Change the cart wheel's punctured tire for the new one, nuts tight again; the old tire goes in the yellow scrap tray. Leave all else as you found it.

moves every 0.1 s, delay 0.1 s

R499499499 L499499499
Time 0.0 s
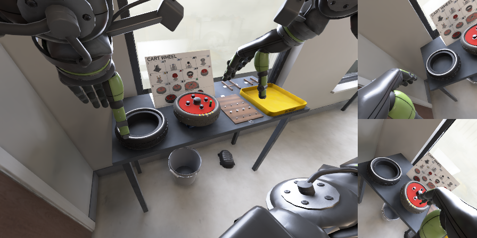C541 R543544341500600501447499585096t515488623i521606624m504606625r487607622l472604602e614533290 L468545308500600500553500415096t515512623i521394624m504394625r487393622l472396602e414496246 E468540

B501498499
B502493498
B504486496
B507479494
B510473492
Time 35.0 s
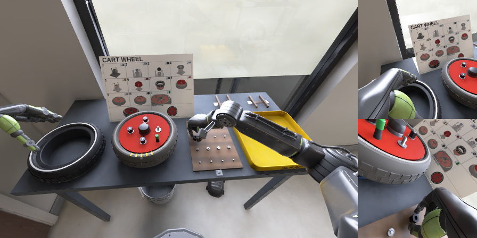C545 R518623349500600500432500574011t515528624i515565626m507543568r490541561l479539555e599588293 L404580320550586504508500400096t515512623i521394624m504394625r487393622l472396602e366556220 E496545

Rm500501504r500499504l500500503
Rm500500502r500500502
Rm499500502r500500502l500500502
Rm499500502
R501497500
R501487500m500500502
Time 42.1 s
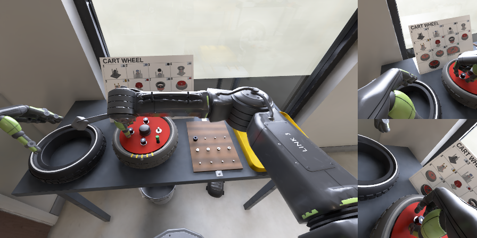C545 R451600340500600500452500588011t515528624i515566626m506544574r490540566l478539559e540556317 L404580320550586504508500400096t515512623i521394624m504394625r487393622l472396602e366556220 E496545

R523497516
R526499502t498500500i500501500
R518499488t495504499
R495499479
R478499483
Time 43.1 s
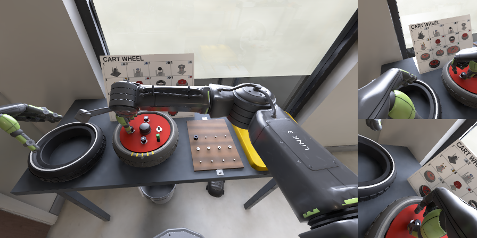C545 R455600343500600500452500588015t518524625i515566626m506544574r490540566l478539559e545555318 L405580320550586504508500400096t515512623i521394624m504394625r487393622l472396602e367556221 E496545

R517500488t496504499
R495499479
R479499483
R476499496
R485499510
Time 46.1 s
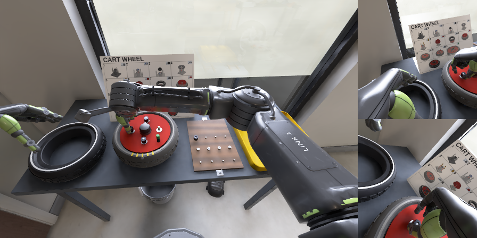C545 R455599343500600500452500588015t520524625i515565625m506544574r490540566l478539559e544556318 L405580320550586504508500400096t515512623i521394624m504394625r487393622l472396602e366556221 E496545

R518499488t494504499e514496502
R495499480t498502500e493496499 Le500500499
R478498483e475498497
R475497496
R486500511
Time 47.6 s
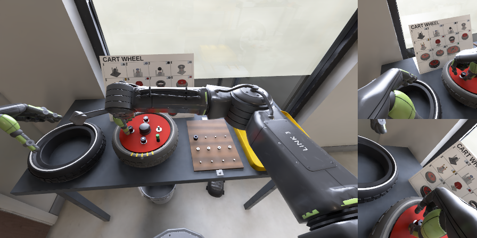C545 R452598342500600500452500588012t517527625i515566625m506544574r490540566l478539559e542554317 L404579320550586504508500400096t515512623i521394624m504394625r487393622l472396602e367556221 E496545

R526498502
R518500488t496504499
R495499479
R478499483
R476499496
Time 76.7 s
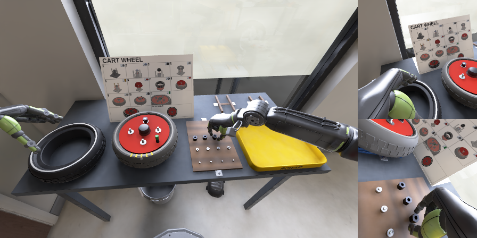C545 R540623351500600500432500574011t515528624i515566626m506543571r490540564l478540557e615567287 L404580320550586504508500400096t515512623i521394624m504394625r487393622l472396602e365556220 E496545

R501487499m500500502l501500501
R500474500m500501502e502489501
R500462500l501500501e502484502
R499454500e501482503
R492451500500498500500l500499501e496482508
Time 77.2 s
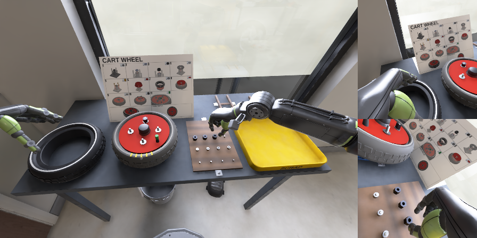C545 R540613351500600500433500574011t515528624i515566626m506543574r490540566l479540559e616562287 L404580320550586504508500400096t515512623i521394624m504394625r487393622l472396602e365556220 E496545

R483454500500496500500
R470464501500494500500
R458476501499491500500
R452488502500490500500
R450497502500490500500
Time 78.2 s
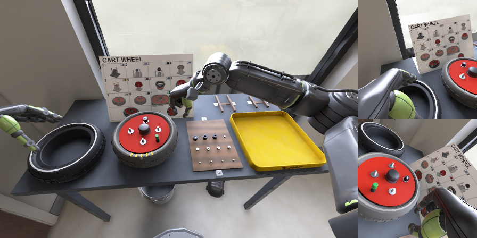C545 R498592353501600500414501551012t515528624i515566626m506544574r490540566l479539560e587555311 L404580320550586504508500400096t515512623i521394624m504394625r487393622l472396602e366556220 E496545

R450500501501490501500
R455500501501491500500
R460500500501492500500e460497507
R470499500501494501500
R481498500500496501500
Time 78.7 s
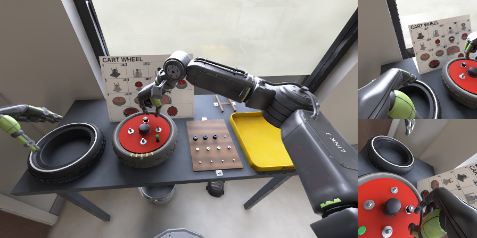C545 R470592354501600500406501534012t515528624i515566626m506544574r490540566l479539560e561555318 L404580320550586504508500400096t515512623i521394624m504394625r487393622l472396602e366556220 E496545

R491499500
hold
hold
hold
hold
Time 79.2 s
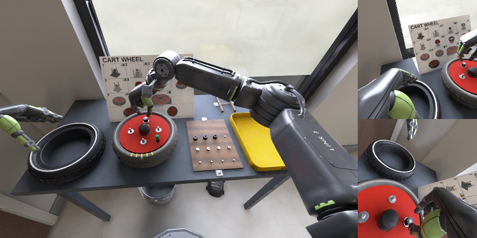C545 R466592354500600499405500531012t515528624i515566626m506544574r490540566l479539560e558555318 L404580320550586504508500400096t515512623i521394624m504394625r487393622l472396602e366556220 E496545

R502507499
R502516499
R502517499
R503512500
R509506505
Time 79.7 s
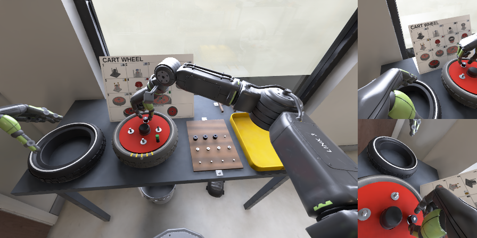C545 R467598354500600499405500532012t515528624i515566626m506544574r490540566l479539560e558558318 L404580320550586504508500400096t515512623i521394624m504394625r487393622l472396602e366556220 E496545

R513501506
R507499492
R496499477
R484499481500499500500i500495499e490496501
R480498497i501492498
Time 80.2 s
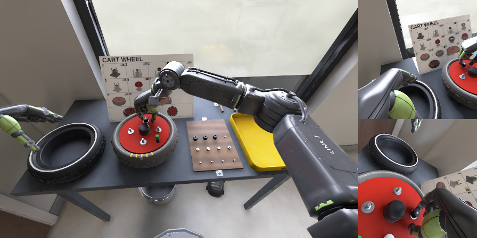C545 R468600351500600499405500532013t515528624i515569626m506544574r490540566l479539560e560559317 L404580320550586504508500400096t515512623i521394624m504394625r487393622l472396602e366556220 E496545

R491498517i500498499
R506499526
R518499517
R522499501t495505499i500501500
R511499481
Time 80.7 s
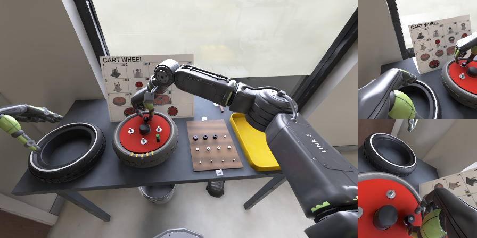C545 R467600358500600500405500531013t516526625i515565625m506544574r490540566l479539560e557559318 L404580320550586504508500400096t515512623i521394624m504394625r487393622l472396602e366556221 E496545

R496498472
R483499480i501496500
R481499498i501493499
R491498517i500498500e482496501
R505499526
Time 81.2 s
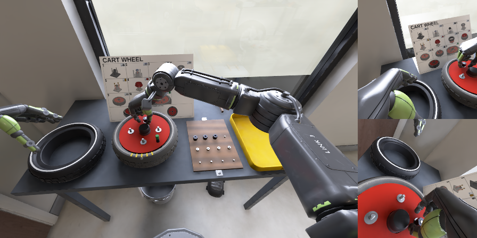C545 R463600352500600500405500531011t515528624i515566625m506544574r490540566l479539560e556559318 L404580320550586504508500400096t515512623i521394624m504394625r487393622l472396602e366556221 E496545

R518499517
R522499501
R511499481
R496498472
R483499480
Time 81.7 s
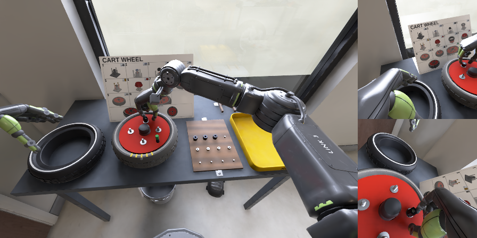C545 R469600354499600500405499532015t515528624i514572626m506544574r490540566l479539560e561559317 L404580320550586504508500400096t515512623i521394624m504394625r487393622l472396602e366556220 E496545

R481499498i501493499
R491499517i500498500
R506499526
R518499517
R523499502t493505499e521498499
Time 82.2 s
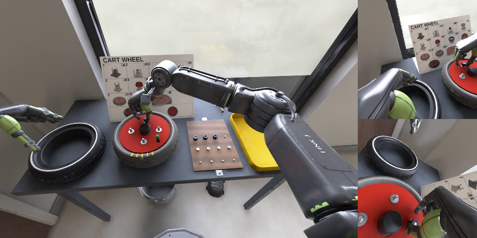C545 R466600358500600499405500531015t518524625i515565626m506544574r490540566l479539560e557560318 L404580320550586504508500400096t515512623i521394624m504394625r487393622l472396602e366556221 E496545

R511499482t498502500
R496498472
R483499479t501500500i501497499
R481499497i501493499
R491499517i500499500
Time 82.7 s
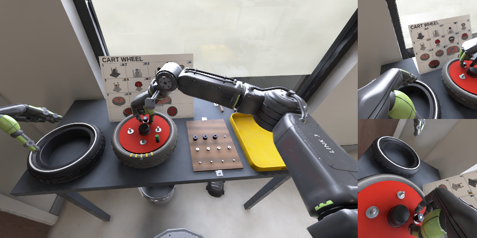C545 R466599351500600500405500531012t514528625i515567626m506544574r490540566l479539560e560559318 L404580320550586504508500400096t515512623i521394624m504394625r487393622l472396602e366556220 E496545

R506499526
R518499516
R522499501t493505499
R511500482
R496499473t500501500e505497500
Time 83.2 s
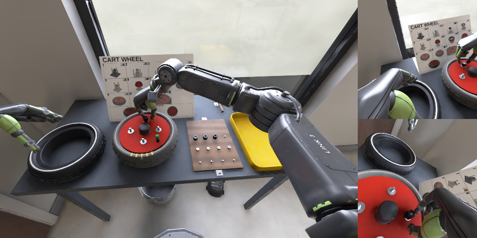C545 R470599356500600500405500531012t515527624i515566626m506544574r490540566l479539560e561559317 L404580320550586504508500400096t515512623i521394624m504394625r487393622l472396602e366556220 E496545

R484499480e491494501
R481498497t501500500i501493498e479495502
R491499516i500498499e481500501
R505499526
R518499517
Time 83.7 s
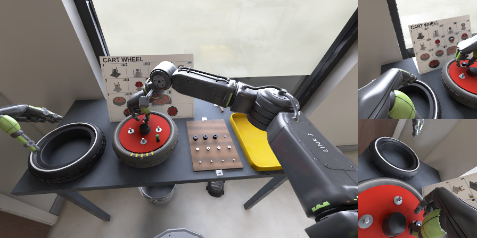C545 R464599354500600499405500531012t517527625i515565625m506544574r490540566l479539560e556558318 L404580320550586504508500400096t515512623i521394624m504394625r487393622l472396602e366556221 E496545

R522499501t493505499
R511499482
R496498472t500501500
R483499480
R481499498t501500500i501493499
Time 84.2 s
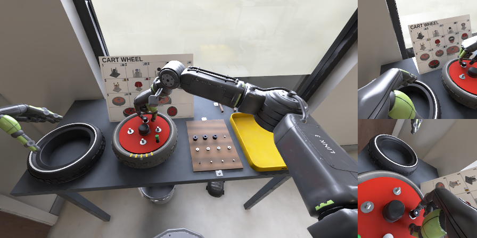C545 R467599350500600500405500531013t514528624i515569626m506544574r490540566l479539560e559559317 L404580320550586504508500400096t515512623i521394624m504394625r487393622l472396602e366556220 E496545

R491498517i500498500
R506499526
R518499516
R523499501t493506499e521498499
R511499482t498503500
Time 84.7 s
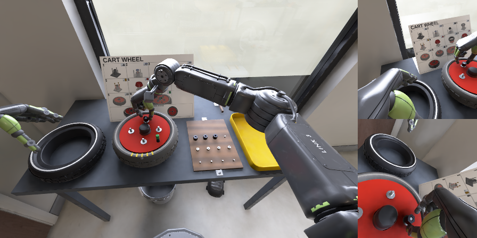C545 R467599358500600499405500531014t517526625i515565625m506544574r490540566l479539560e557559318 L404580320550586504508500400096t515512623i521394624m504394625r487393622l472396602e366556221 E496545

R496498472t500501500
R483499479i501497499
R480499497i501493499
R491499517i500498500
R505499527
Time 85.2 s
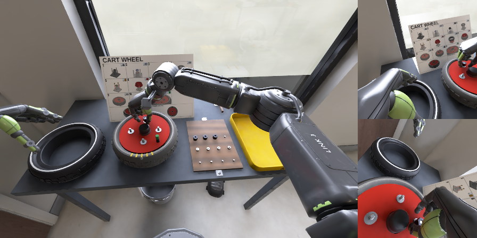C545 R463599352500600500405500531011t515528624i515566625m506544574r490540566l479539560e556559318 L404580320550586504508500400096t515512623i521394624m504394625r487393622l472396602e366556221 E496545

R508499520t497500500i500501500
R505500510t491505499
Rt496505499
Rt499501500
R501498498t501500500
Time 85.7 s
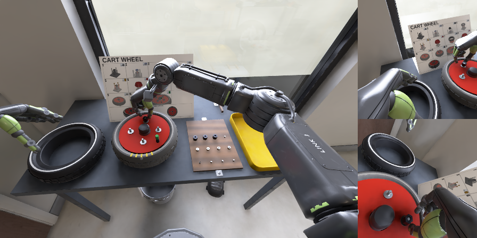C545 R465599359500600499405500531012t514528624i515566625m506544574r490540566l479539560e554559318 L404580320550586504508500400096t515512623i521394624m504394625r487393622l472396602e366556220 E496545

hold
hold
R503498500
hold
hold
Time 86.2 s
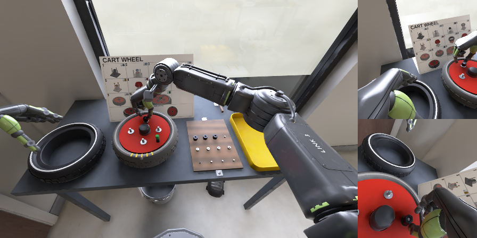C545 R466599359500600500405500531012t515528624i515566625m506544574r490540566l479539560e555559318 L404580320550586504508500400096t515512623i521394624m504394625r487393622l472396602e366556220 E496545

hold
R511499495
R519499490
R512499480
R497499473e506496500
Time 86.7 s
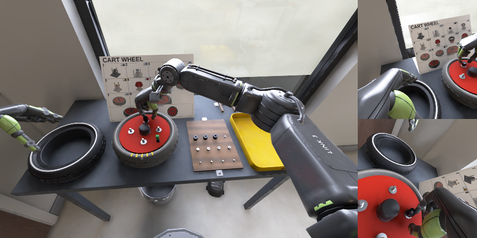C545 R470599356500600500405500531012t515528624i515567626m506544574r490540566l479539560e560559318 L404580320550586504508500400096t515512623i521394624m504394625r487393622l472396602e366556220 E496545

R483499480i501495499
R480498498i501491499
R491499517i500497500
R506500526
R518499516i500501500
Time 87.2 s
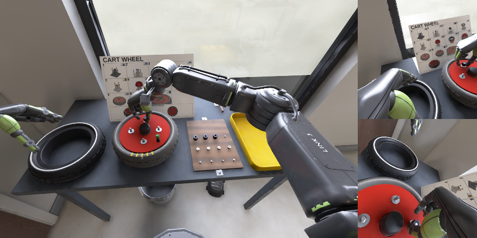C545 R465599357500600499405500531015t519524625i515565626m506544574r490540566l479539560e556558318 L404580320550586504508500400096t515512623i521394624m504394625r487393622l472396602e366556221 E496545

R522499500t496504499
R511499481
R496498472
R483499479i501496499
R481499498i501491499e479494502
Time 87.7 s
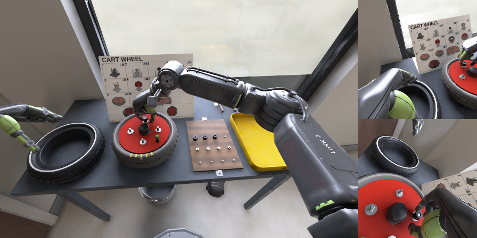C545 R468599350500600500405500531014t515528624i515570626m506544574r490540566l479539560e561559317 L404580320550586504508500400096t515512623i521394624m504394625r487393622l472396602e366556220 E496545

R491498517i500497500e482496501
R506499526i500499500
R518500517
R522499500i500501500
R511499481
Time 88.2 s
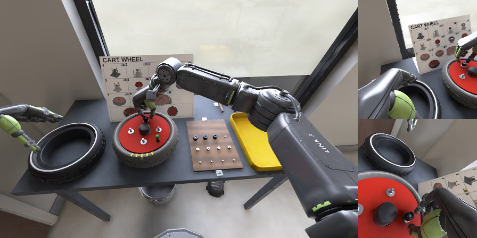C545 R470599357500600499405500531012t515527624i515565625m506544574r490540566l479539560e560559317 L404580320550586504508500400096t515512623i521394624m504394625r487393622l472396602e366556220 E496545

R496498472
R483499479i501496499
R481499497i501491498
R491498517i500497499
R506499527i500499500
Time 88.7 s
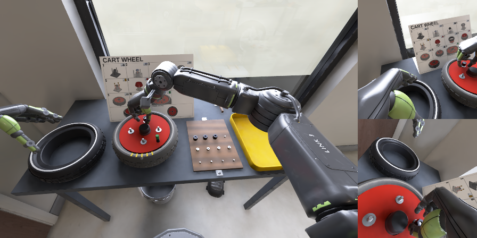C545 R464599354500600499405500531012t517527624i515565625m506544574r490540566l479539560e556559318 L404580320550586504508500400096t515512623i521394624m504394625r487393622l472396602e366556221 E496545

R518499516i500501501e507499500
R522499500e520499499
R510499481e517498499
R496499472
R483499479i501496499
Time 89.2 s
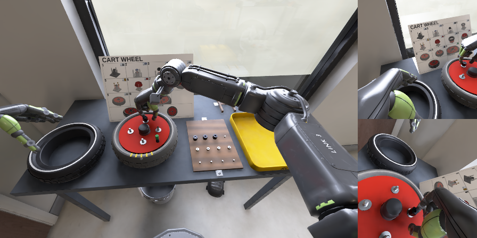C545 R469598354499600500405499532016t515527624i514573627m506544574r490540566l479539560e561558317 L404580320550587504508500400096t515512623i521394624m504394625r487393622l472396602e366556220 E496545

R481499498i501492498
R491498517i500498499
R506499526
R518499516
R522499500t496505499
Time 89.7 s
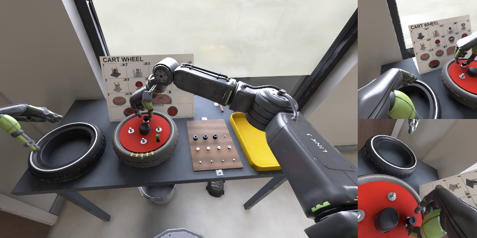C545 R467598358500600499405500531013t516526624i515566625m506544574r490540566l479539560e557558318 L404580320550586504508500400096t515512623i521394624m504394625r487393622l472396602e366556221 E496545

R511499481t499502500
R496498472
R483499480
R481499498i501492499e478496502
R491498517i500498500e482496501
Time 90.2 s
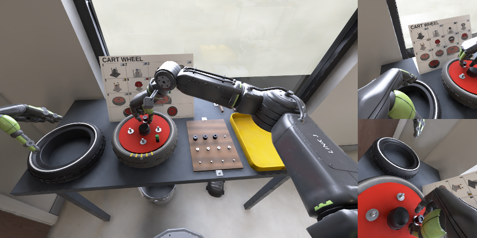C545 R464598351500600500405500531011t515528624i515566625m506544574r490540566l479539560e557558318 L404580320550586504508500400096t515512623i521394624m504394625r487393622l472396602e366556220 E496545

R506499526
R518500516
R522499500
R511499481
R496498472
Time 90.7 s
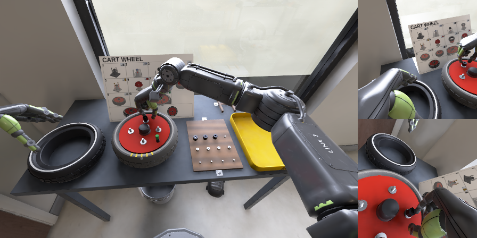C545 R470598355500600500405499532014t515528625i514570626m506544574r490540566l479539560e561559317 L404580320550586504508500400096t515512623i521394624m504394625r487393622l472396602e366556220 E496545

R483499479
R481499498i501493499
R491499517i500498500
R505499525
R511499511t499501500i500501500e504497500
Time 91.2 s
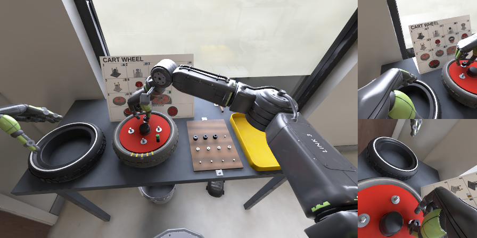C545 R465598355500600499405500531015t517525625i515565625m506544574r490540566l479539560e556559318 L404580320550586504508500400096t515512623i521394624m504394625r487393622l472396602e366556221 E496545

R508499492t499504499
R505499487t500501500
hold
hold
hold
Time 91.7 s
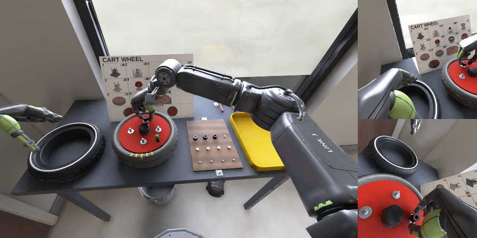C545 R467598354500600500405500531012t515528625i515566625m506544574r490540566l479539560e559558318 L404580320550586504508500400096t515512623i521394624m504394625r487393622l472396602e366556220 E496545

hold
R501498499
R504499502
R511500508
R510500502
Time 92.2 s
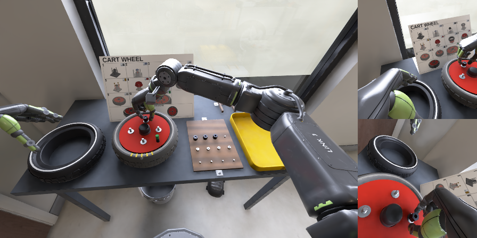C545 R468598355500600500405500531012t515528625i515566625m506544574r490540566l479539560e559558318 L404580320550586504508500400096t515512623i521394624m504394625r487393622l472396602e366556220 E496545

R501499483i500499500
R489499478
R481500490i501494499
R485498508
R498499524
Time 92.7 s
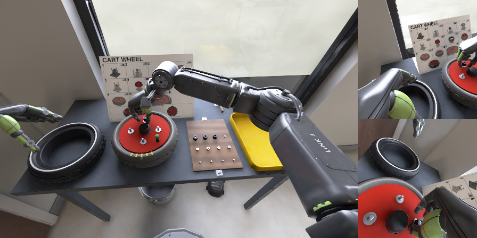C545 R464599352500600500405500531012t515528625i515566625m506544574r490540566l479539560e558558318 L404580320550586504508500400096t515512623i521394624m504394625r487393622l472396602e366556220 E496545

R512499522
R522499508i499500500
R518499490t499503499e521497499
R504498474e514497499
R489498476e498498500
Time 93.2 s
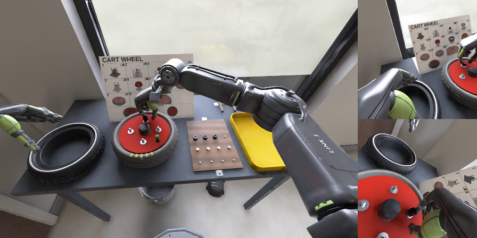C545 R469598353499600500405499531014t515528624i514571626m506544574r490540566l479539560e561558317 L404580320550586504508500400096t515512623i521394624m504394625r487393622l472396602e366556220 E496545

R481500490i501494499
R485499509
R498499524
R512499522
R521499508
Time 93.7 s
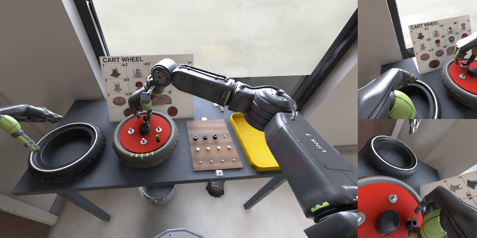C545 R465599357500600499405500531017t516523625i515566625m506544574r490540566l479539560e555558318 L404580320550586504508500400096t515512623i521394624m504394625r487393622l472396602e366556221 E496545

R517499489
R504498474
R490499476
R482500490
R485498509e478495502
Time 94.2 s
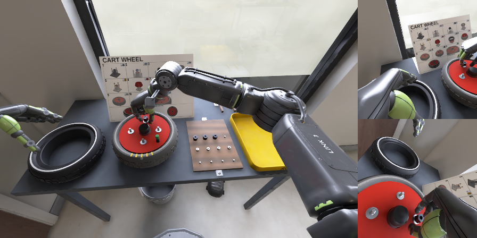C545 R466599351500600500405500531012t515528624i515566625m506544574r490540566l479539560e560559318 L404580320550586504508500400096t515512623i521394624m504394625r487393622l472396602e366556220 E496545

R498498524
R508499519
R510499500
R507499489t499505499
R504499491t500501500
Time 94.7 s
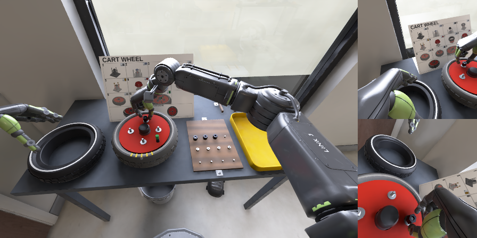C545 R466598356500600500405500531012t515527624i515566625m506544574r490540566l479539560e557558318 L404580320550586504508500400096t515512623i521394624m504394625r487393622l472396602e366556220 E496545

hold
hold
hold
hold
hold
R500499499
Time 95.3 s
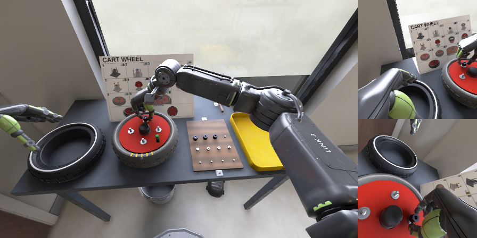C545 R467598355500600500405500531012t515528624i515566625m506544574r490540566l479539560e558558318 L404580320550586504508500400096t515512623i521394624m504394625r487393622l472396602e366556220 E496545

hold
hold
hold
R502499499500507500500
R502499498501514500500
R501498498501516500500
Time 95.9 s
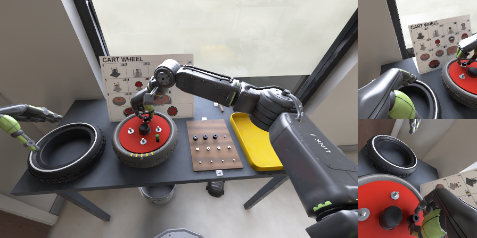C545 R466599355500600499406500535012t515528624i515566625m506544574r490540566l479539560e558558318 L404580320550586504508500400096t515512623i521394624m504394625r487393622l472396602e366556220 E496545

R501498499500517500500
R501499499500517500500
R501499499500515500500e499493500
R501499499500509500500
hold
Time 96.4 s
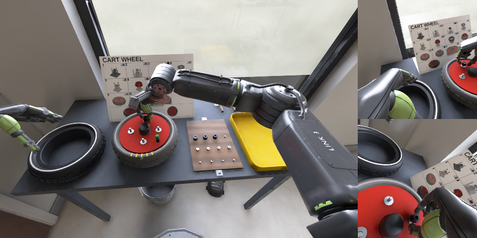C545 R466599354500600500421500562012t515528624i515566625m506544574r490540566l479539560e559555318 L404580320550586504508500400096t515512623i521394624m504394625r487393622l472396602e366556220 E496545

hold
Rt500505500i500496500
hold
Rt500505500i500496500
Rt500505500i500496500
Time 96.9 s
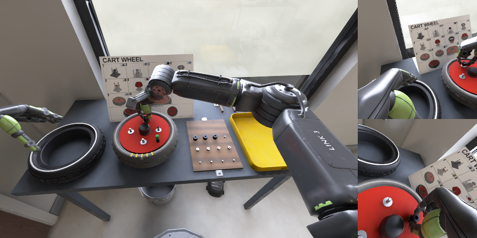C545 R466599354500600500423500564005t515533625i515562626m506544574r490540566l479539560e559555318 L404580320550586504508500400096t515512623i521394624m504394625r487393622l472396602e366556220 E496545

Rt500501500i500499500
Rt501507498i501493498m500500499r500500499l500500499
Rt502515495i503485495m500500497r500500497l501500497
Rt502520493i503481493
Rm500500497r500500497l501501497
R501497499t502520493i503481493m500500497r500500497l501501497
